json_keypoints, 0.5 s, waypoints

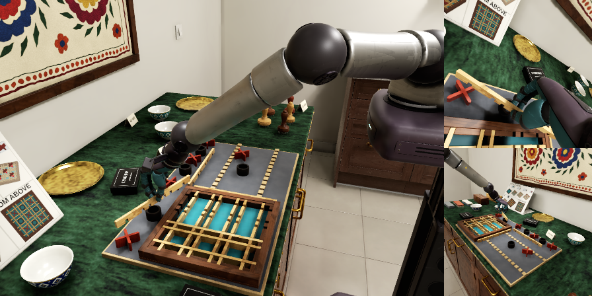R 674 194 103, 1 0 -100, 95 -31 1, 3, tips 15 38 124, 23 56 125, 6 56 125, -10 42 57, -21 40 54. Base. Camera 256 861 643, 28 -84 -46, -95 -32 -1
{"arm": {"points": [672.9, 194.0, 222.9, 662.7, 198.0, 102.9, 684.6, 190.7, 103.0], "thumb": [15.0, 38.1, 124.0], "index": [23.3, 56.2, 125.3], "middle": [5.9, 56.1, 125.0], "ring": [-9.9, 42.0, 56.6], "little": [-21.0, 39.9, 54.2]}, "base": [0.0, 0.0, 0.000]}

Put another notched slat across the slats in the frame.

{"arm": {"points": [586.8, 178.3, 224.8, 582.3, 183.9, 104.6, 593.9, 167.6, 105.1], "thumb": [16.3, 53.2, 118.7], "index": [21.8, 48.1, 122.4], "middle": [5.5, 48.5, 121.4], "ring": [-10.3, 41.8, 56.4], "little": [-20.3, 39.9, 54.7]}, "base": [0.0, 0.2, 0.000]}
